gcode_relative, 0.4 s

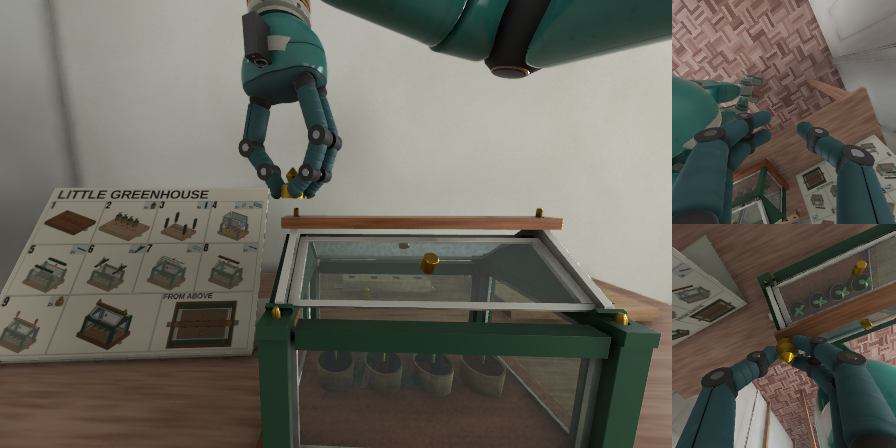R 401 -166 256, -4 -1 -100, -86 -51 4, 12, tips 0 -14 144, 12 16 146, -12 14 146. L 314 256 313, -1 0 -100, 97 25 -1, 28, tips 0 23 146, 12 -22 146, -12 -22 147. Base. Head -38 8. Camera 181 -57 246, 78 -61 -14, -61 -79 0

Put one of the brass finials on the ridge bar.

T1 G91 G1 X-0.6 Y0.3 Z-2.7 A-0.1 B0.1 C0.3 S0.0
T1 M100 (thumb) 0.0 -1.0 0.1
T1 M100 (middle) 0.0 1.2 0.9
T2 G91 G1 X0.0 Y0.0 Z0.0 A0.0 B0.0 C0.0 S28.2
